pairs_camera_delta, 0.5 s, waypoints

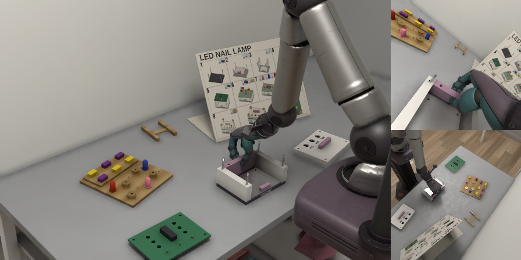R 131 88 1541, -7 86 51, -64 -43 64, 11, tips 15 33 124, 23 59 125, 6 59 125, -10 43 56, -22 41 51. Base. Camera 891, 3 -87 -49

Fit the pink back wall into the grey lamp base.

position x=-1 y=-4 z=+5 rotation rx=-0.2 ry=+0.1 rz=-0.1 grip=-11 thumb thumb_x=+1 thumb_y=+19 thumb_z=-7 index index_x=-2 index_y=-10 index_z=-4 middle middle_x=-1 middle_y=-9 middle_z=-4 ring ring_x=+0 ring_y=-1 ring_z=+0 little little_x=+1 little_y=-1 little_z=+1 | base forward=+0 left=+0 turn_left=+0.0
